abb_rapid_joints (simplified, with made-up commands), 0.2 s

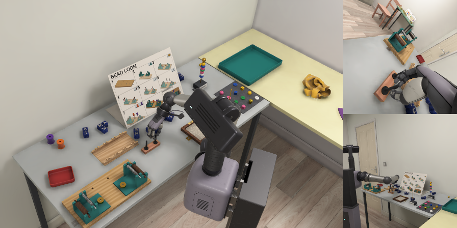R joints 143 99 31 99 -64 -68 -69, 393 -350 867, 0 0 -100, 41 91 0, 15, tips 13 26 104, 20 53 105, 5 55 105, -8 34 55. Torso joints 740. Base. Camera -48 847 2210, 22 -70 -68, -93 -35 7
MoveAbsJ [142.5,98.6,31.0,99.3,-63.6,-68.3,-69.1], v10, fine, tool0;
g_MoveTo 15.2;
Set_thumb [13.0,26.2,103.7];
Set_index [20.0,53.4,105.2];
Set_middle [4.9,54.5,104.6];
Set_ring [-8.2,33.6,55.1];
Set_torso [740.2];
Set_base [0.0,0.0,0.0];

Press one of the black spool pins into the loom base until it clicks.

MoveAbsJ [141.2,96.4,25.6,97.8,-60.9,-62.4,-73.2], v150, fine, tool0;
g_MoveTo 6.8;
Set_thumb [13.0,29.3,102.6];
Set_index [19.5,50.6,104.6];
Set_middle [4.9,52.3,104.0];
Set_ring [-8.2,33.6,54.5];
